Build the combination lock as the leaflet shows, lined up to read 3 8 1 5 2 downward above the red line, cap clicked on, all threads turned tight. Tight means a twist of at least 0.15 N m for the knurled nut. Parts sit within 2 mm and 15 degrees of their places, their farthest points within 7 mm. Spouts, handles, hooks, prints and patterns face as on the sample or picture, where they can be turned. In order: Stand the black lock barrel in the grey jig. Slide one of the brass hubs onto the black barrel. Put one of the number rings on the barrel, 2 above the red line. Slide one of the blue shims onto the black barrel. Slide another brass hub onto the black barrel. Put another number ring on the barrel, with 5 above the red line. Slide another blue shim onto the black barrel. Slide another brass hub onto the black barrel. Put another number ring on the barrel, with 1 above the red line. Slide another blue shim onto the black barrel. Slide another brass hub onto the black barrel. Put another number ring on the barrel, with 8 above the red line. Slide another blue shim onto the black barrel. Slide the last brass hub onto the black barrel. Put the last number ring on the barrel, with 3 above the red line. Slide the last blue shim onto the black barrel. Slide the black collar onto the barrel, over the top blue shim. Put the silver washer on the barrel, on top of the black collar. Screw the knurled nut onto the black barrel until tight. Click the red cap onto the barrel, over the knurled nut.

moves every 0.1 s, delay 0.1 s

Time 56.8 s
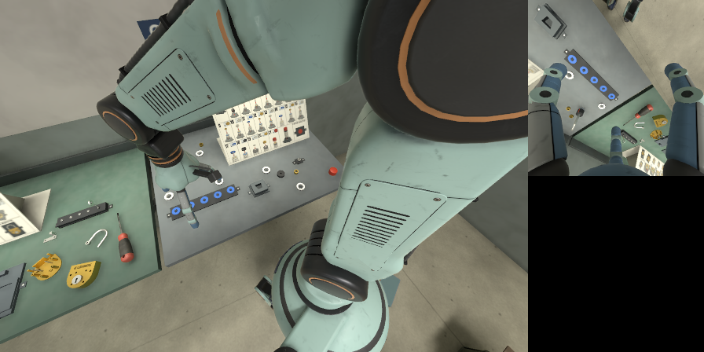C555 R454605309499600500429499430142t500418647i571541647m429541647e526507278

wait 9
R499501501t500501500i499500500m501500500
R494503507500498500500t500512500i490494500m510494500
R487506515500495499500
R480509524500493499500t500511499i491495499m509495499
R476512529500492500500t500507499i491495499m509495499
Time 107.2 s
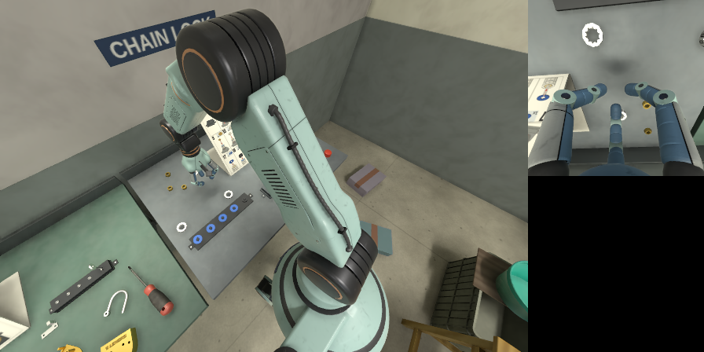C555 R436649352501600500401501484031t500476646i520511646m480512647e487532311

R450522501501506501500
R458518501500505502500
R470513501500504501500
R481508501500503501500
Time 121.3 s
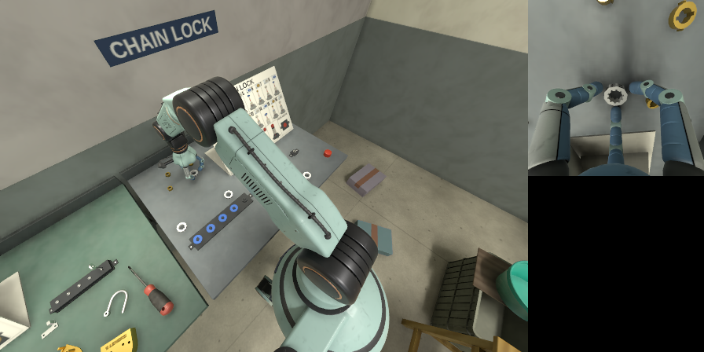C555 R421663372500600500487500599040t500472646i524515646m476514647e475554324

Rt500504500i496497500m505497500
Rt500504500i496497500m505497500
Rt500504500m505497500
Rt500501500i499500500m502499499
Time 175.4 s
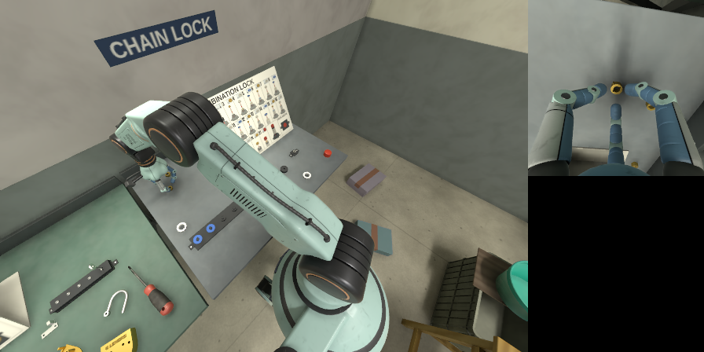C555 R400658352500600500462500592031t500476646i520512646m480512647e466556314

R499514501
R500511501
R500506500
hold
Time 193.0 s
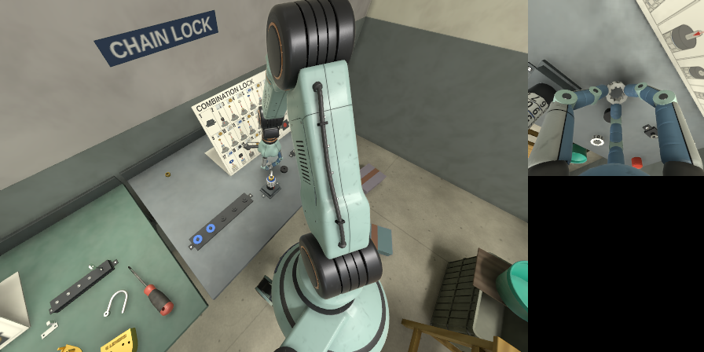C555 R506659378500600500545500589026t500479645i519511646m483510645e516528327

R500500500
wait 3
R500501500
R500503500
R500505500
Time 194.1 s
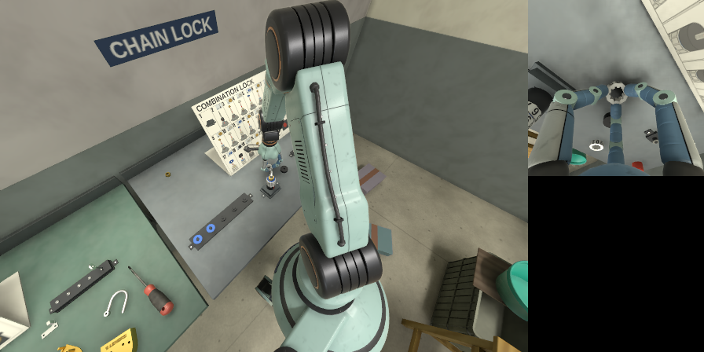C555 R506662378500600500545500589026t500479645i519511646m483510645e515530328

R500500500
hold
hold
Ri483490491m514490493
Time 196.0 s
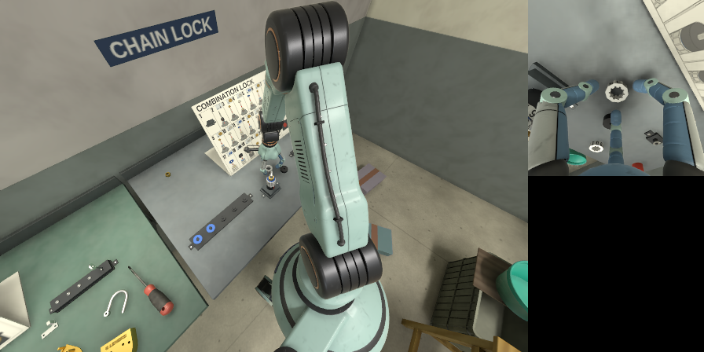C555 R506662378500600500545500589057t500464647i531518646m468518646e515530329

R500484500500499500500
R501483500500494500500i496498500m503498500
R501488501500487500500i499499500m501500500
R501494503499479500500t500505499i494496499m506497499
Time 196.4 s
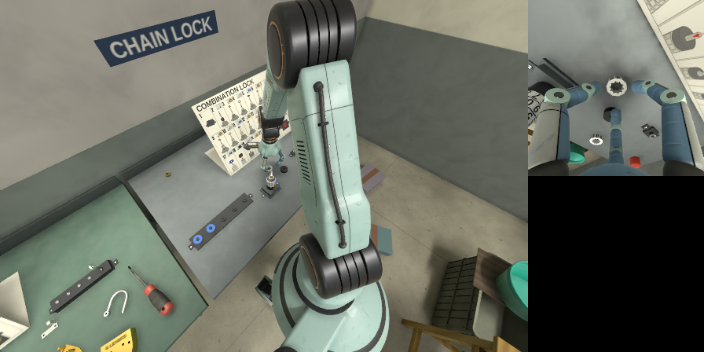C555 R506656378500600500539500592049t500469647i528516646m471517646e516527325

R501499503499473500500t500501500i499499500m502499500
R500502502500469500500t500505499i494497498m505497499
R500502501500466500500t500498501i502501501m499500501
R500502499500466500500i502501501
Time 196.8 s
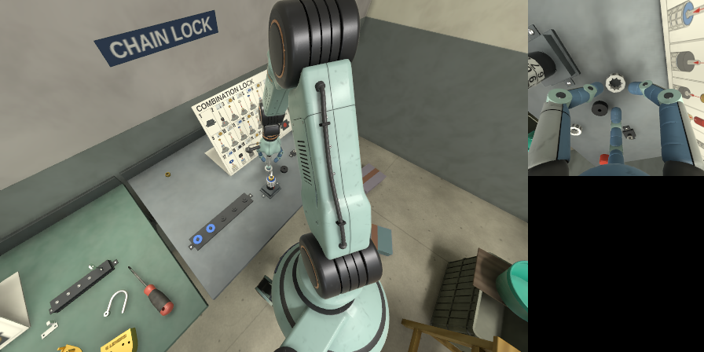C555 R506656379500600500504500600042t500471646i525514646m474515646e517527325

R500503498500467500500
R499503498500471500500
R499502498500477500500
R499501498500484500500
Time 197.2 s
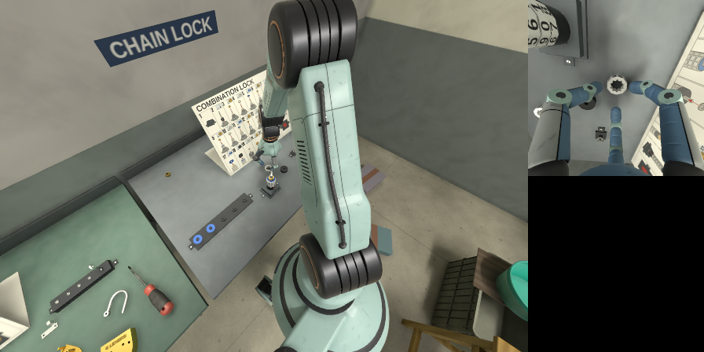C555 R506657379500600500453500588045t500469647i526515647m473515647e516527326

R500501499500490500500
R500501500499495500500
R500500500
R500500500500500500500
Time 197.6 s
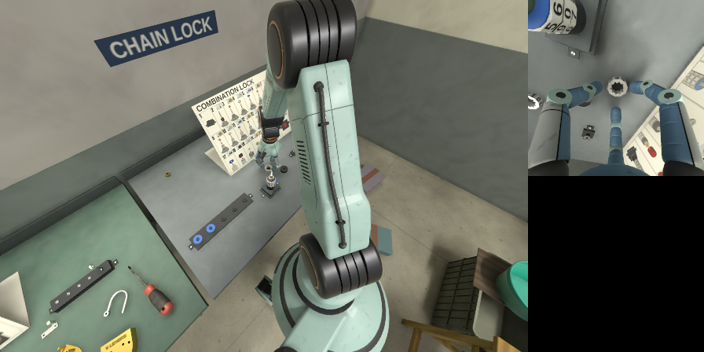C555 R506657378500600500442500581045t500469647i526515647m473515647e516528326

hold
hold
hold
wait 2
R499507500500498500500
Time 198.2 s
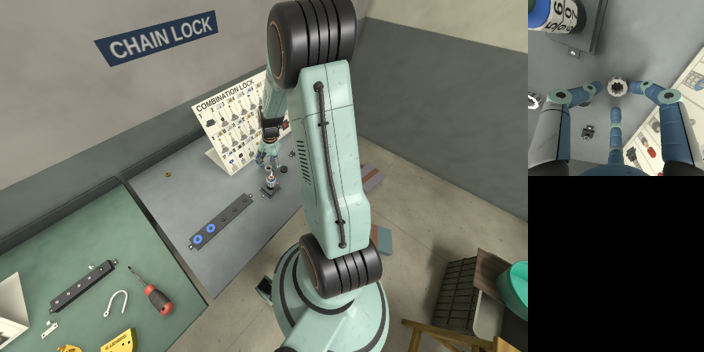C555 R506657378500600500442500581045t500469647i526515647m473515647e516528326

R498514501500495500500
R498515501
R499512501
R500507500
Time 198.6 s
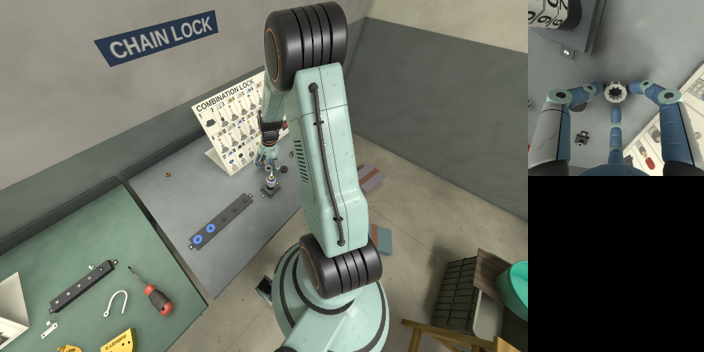C555 R505663379500600500438500579045t500469647i526515647m473515647e515531329

hold
hold
Rt500506500i495497500m504498500
hold
Rt500506500i495497500m504497500
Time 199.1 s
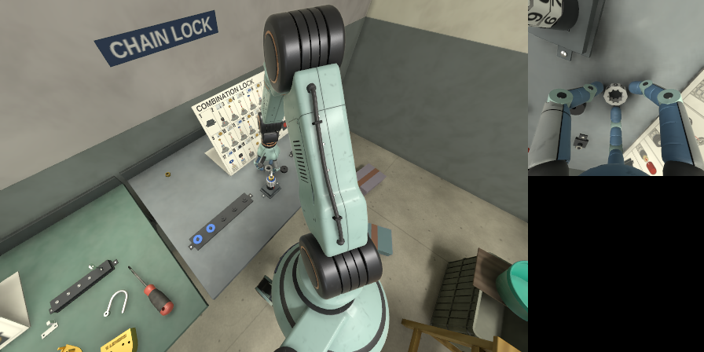C555 R505664379500600500438500579041t500472647i525514647m475515647e515531330

Rt500506500i495497500m504497500
Rt500506500i495497500m504497500
Rt500501499i499500499m502499500
Rt500507497i492495496m508496497
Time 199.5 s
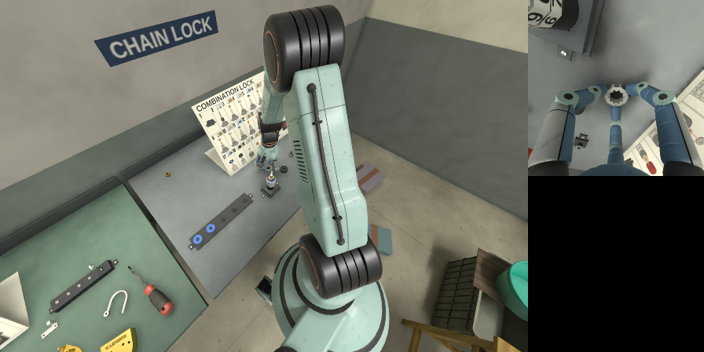C555 R505663379500600500438500579033t500477648i521513648m478513647e515531330

Rt500512494i485490492m515492493
Rt500517492i480487489m520489489
Rt500516493
hold
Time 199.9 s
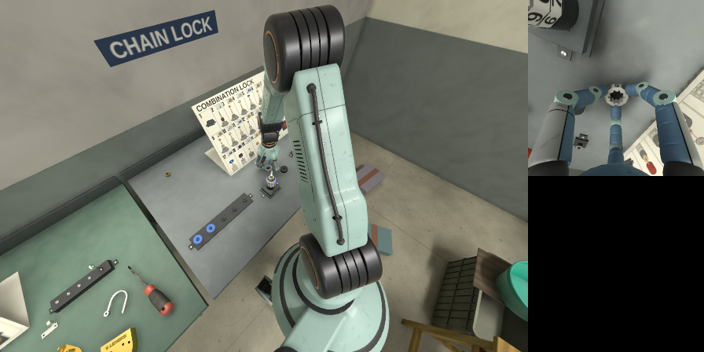C555 R505664379500600500438500579030t500478646i520512647m480512646e515531330

Rm517490491
hold
R500499500
R500490500
R500479498
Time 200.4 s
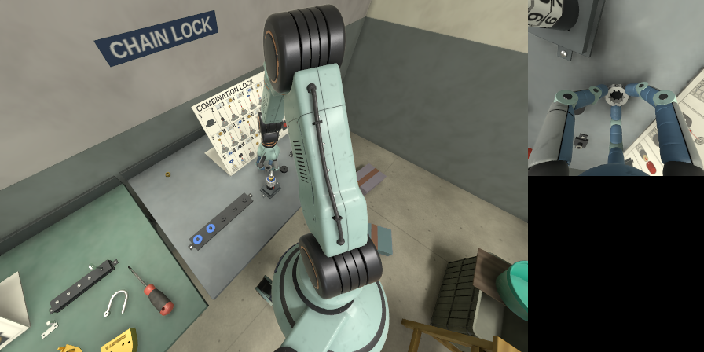C555 R505662379500600500438500579030t500478646i520512647m480512646e515530329

R501466489500501500500
R503458479500502500500
R504452469500503500500
R504453463500504500500
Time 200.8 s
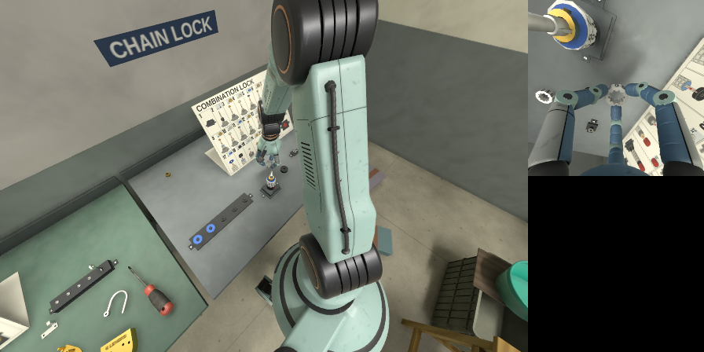C555 R506647372500600500440500580030t500478646i520512647m480512646e517522319

R503457462499504500500
R502463465499503500500
R501473470499502500500
R500485477499502500500
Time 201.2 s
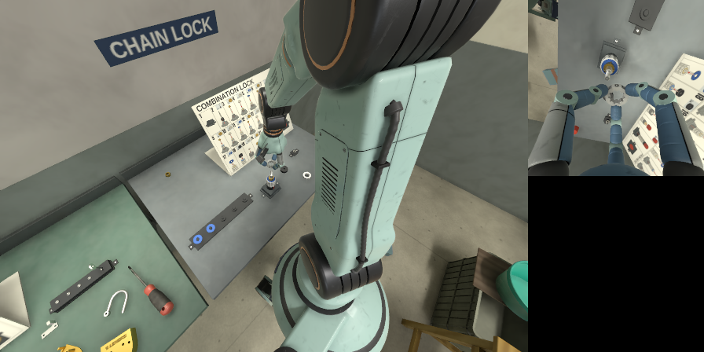C555 R507629355500600501444499583030t500478646i520512647m480512646e524509292

R500498486
R500507494
R500507498
R500503499
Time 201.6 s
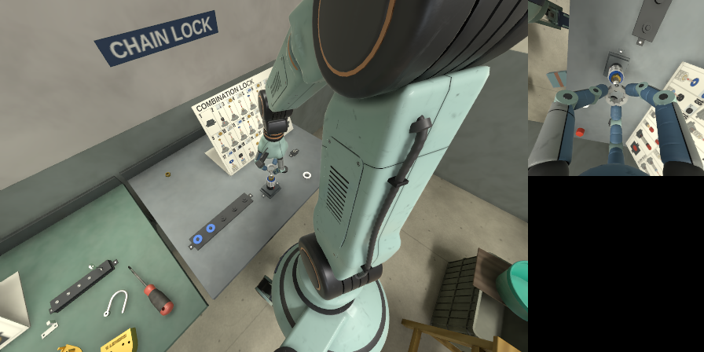C555 R507630351500600500445500584030t500478646i520512647m480512646e524509289

hold
hold
hold
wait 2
R502508501494501505500
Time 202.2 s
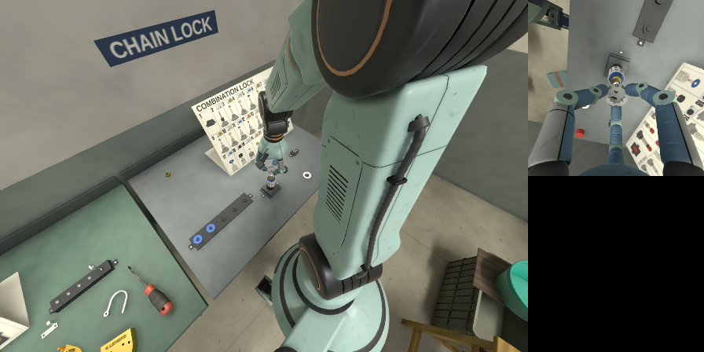C555 R507630350500600500445500584030t500478646i520512647m480512646e524509290

R504515503489502510500
R504520504489502510500
R502521502493501507500
R501517499497501504500i480486489
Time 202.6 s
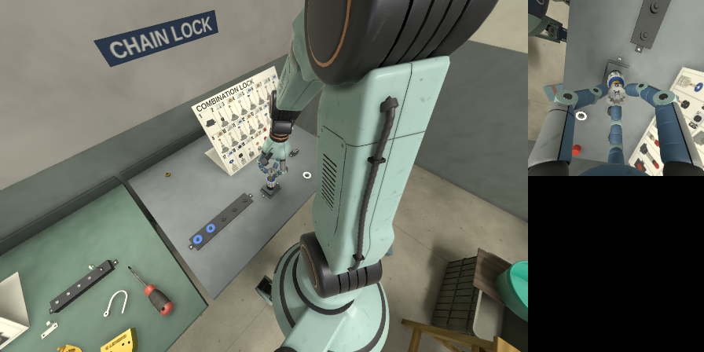C555 R508636351487598487447504584030t500478646i520512647m480512646e523513302

R500511499
R499506498500500500500
R497503497500500499500
R497502497504500496500
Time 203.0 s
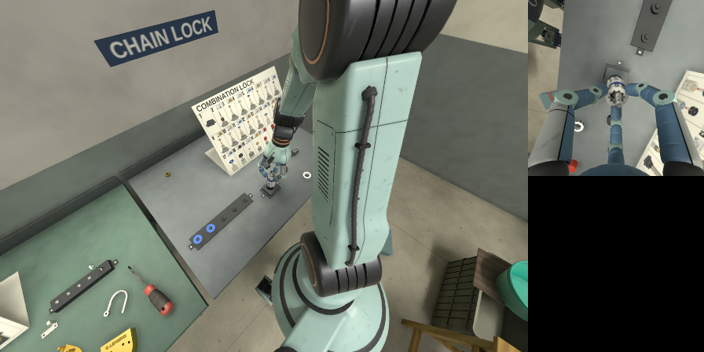C555 R508641351485598485447505585030t500478646i520512647m480512646e523514305

R498502497507500493500
R498502497509500491500
R498503499510500490500
R499502500506499494500
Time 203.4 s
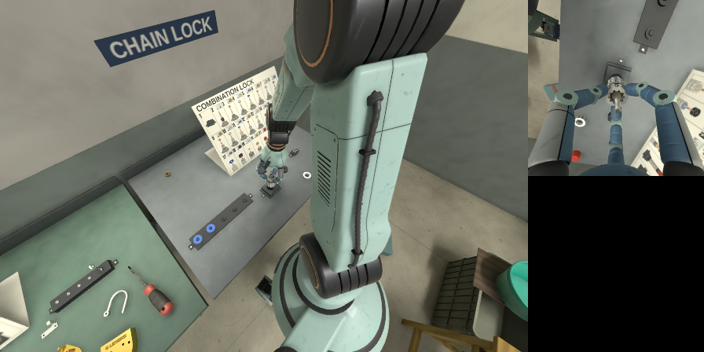C555 R507642350495600494448502585030t500478646i520512647m480512646e522512301

R499500500
hold
hold
R500502500
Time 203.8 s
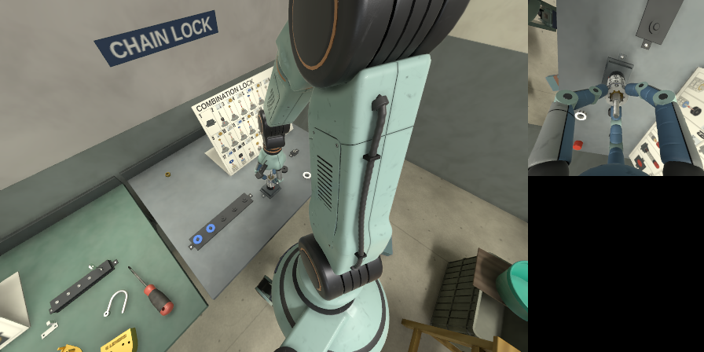C555 R507642350500600500447500585030t500478646i520512647m480512646e521512299

R501504501
R501504501
hold
hold
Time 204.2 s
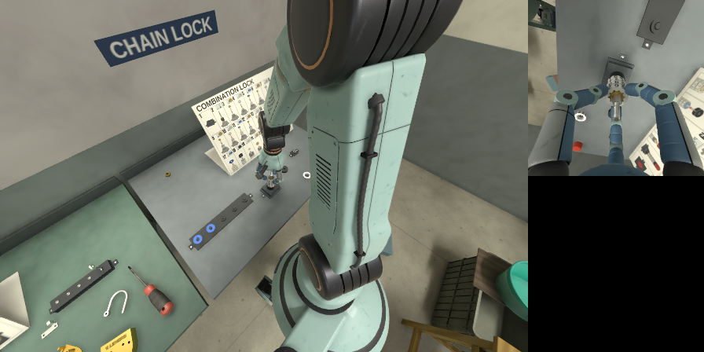C555 R507643350500600499447501585030t500478646i520512646m480512646e521512300

Rt500512495i485490492m512492494
Rt500504499i495496498m504497499
Rt500499500i501500500m499501500
Rt500497500i503502500m498502500
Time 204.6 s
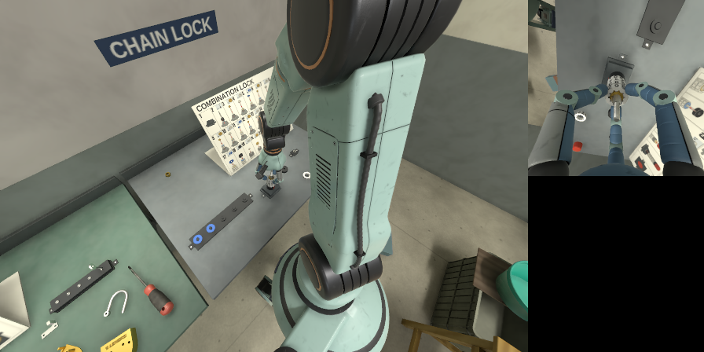C555 R507643350500600499447500585030t500478647i521512647m480512646e521512300

Rt500496500i504502500m496502500
hold
Rt500497500m499501500
Rt500498500m499500500
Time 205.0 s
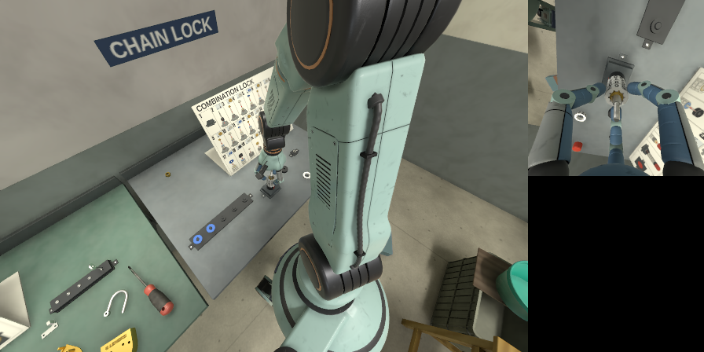C555 R507643350500600499447500585040t500473647i525514647m476514646e521512300

hold
Rt500499500
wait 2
R500491500i499500500
R500480500501500500500
R500469500
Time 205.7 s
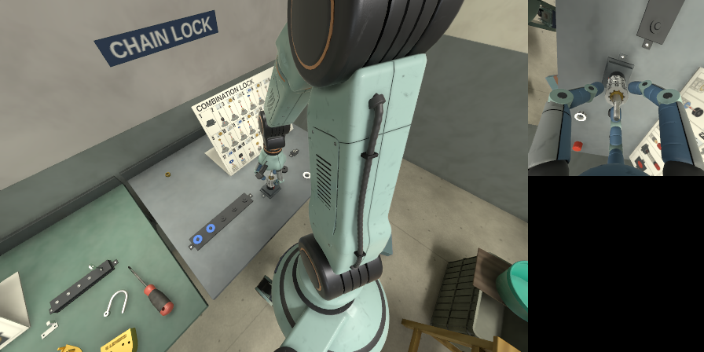C555 R507641350500600500447500585041t500471647i525514647m475514646e522511296

R499462499500501500500
R494467496
R487479492500502500500
R474494484500504500500
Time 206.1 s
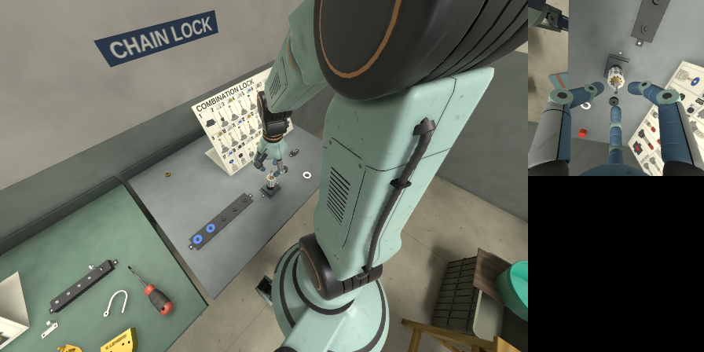C555 R506627349500600501448499585041t500471647i524514647m475514646e525508286

R464507476499507500500
R458517470499508500500
R457523467500509500500
R457526466500510501500
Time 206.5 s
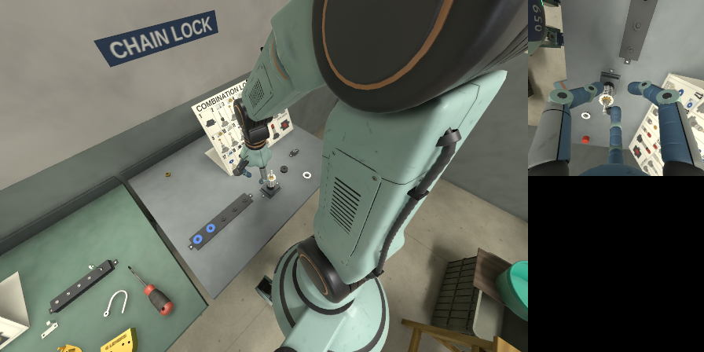C555 R490630338501600500457500590041t500471647i524514647m475514646e522508286

R459527466500510501500
R459528466500509501500
R459529467499509501500
R460529467499510501500
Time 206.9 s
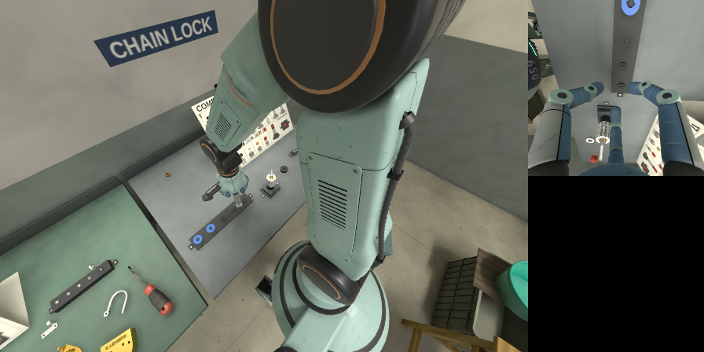C555 R474641325501600501469499595041t500471647i524514647m475514646e514511290

R461528468500509501500
R466524471500508501500
R472520475499507501500
R480515483499505501500
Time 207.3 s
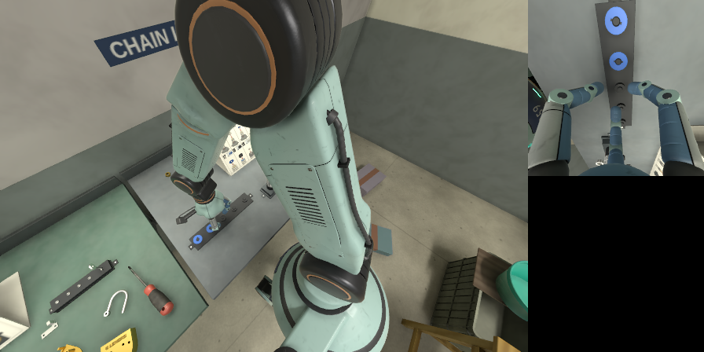C555 R456653311501600501484500599041t500471647i524514647m475514646e496518293

R487510490
R494505495500501501500
hold
hold
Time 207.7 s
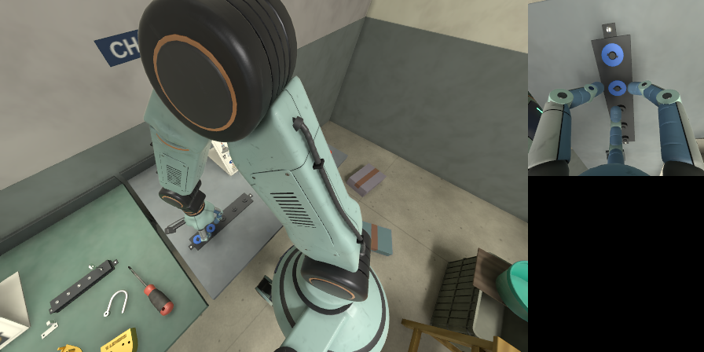C555 R451657307501600500487500599041t500471647i524514647m475514646e492520293

hold
hold
hold
hold
R500505502
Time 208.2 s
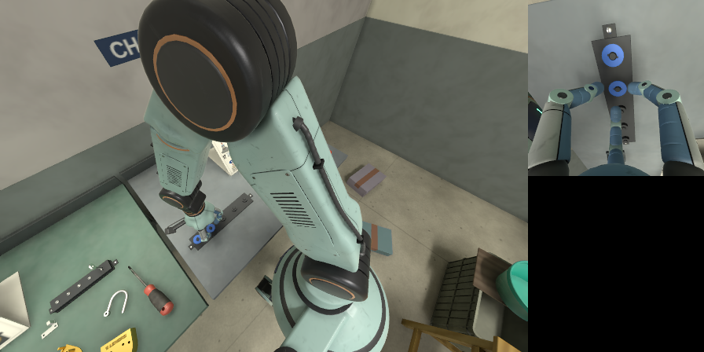C555 R451657307500600500487500599041t500471647i524514647m475514646e492520293

R499510503
R499511503
R500510501
R500506500
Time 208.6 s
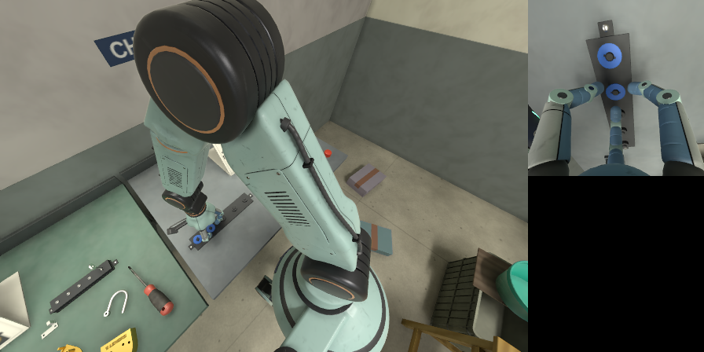C555 R451661308501600500487500599041t500471647i524514647m475514646e489523295

hold
hold
Rt500506500i495497500m504498500
hold
Rt500506500
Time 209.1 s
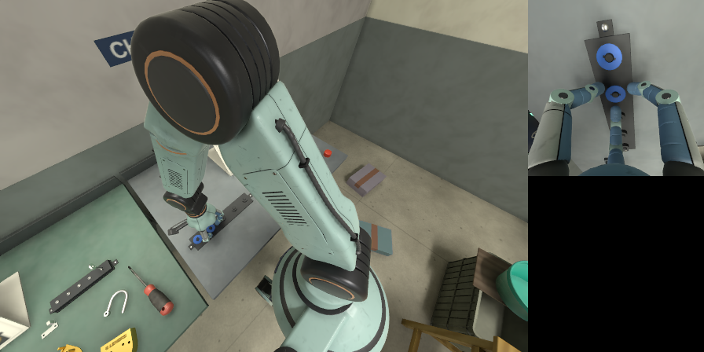C555 R451661308500600500487500599034t500476647i521512647m478513646e489523295

Rt500506500i495497500m504498501
Rt500506500i495497500
Rt500506500i495497500m504498500
Rt500500499i499500499m505497499
